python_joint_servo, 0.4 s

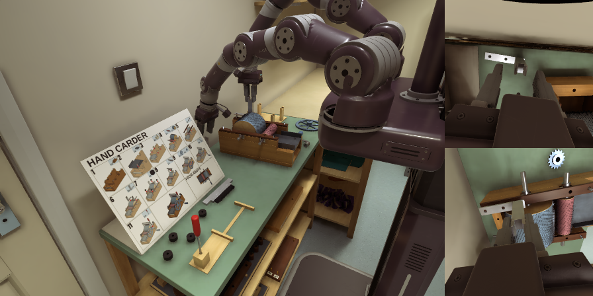R joints 1 50 1 90 -1 39 84, 525 -203 221, -1 -1 -100, -100 -10 1, 20. L joints -19 72 18 38 -6 37 18, 637 4 121, 27 -3 -96, -9 -100 0, 50. Torso joints 820. Base. Camera -5 752 581, 52 -70 -48, -82 -56 -7
right.servo_j([0.026, 0.881, 0.013, 1.573, -0.011, 0.682, 1.458])
right.gripper.move(0.020)
left.servo_j([-0.335, 1.260, 0.307, 0.667, -0.106, 0.644, 0.320])
left.gripper.move(0.050)
torso.move(0.820)
base.move(0.000, 0.000, 0.000)

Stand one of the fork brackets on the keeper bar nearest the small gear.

right.servo_j([0.026, 0.896, 0.020, 1.565, -0.010, 0.666, 1.458])
right.gripper.move(0.000)
